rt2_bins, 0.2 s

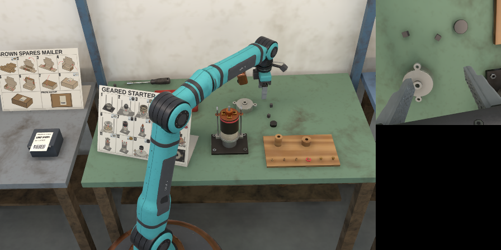R 394 -653 156, 0 1 -100, -96 29 0, 70. Base. Camera -961 81 1391, 71 -20 -68, -33 -94 -7

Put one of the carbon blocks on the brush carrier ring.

0 142 103 105 127 128 129 92 128 128 128
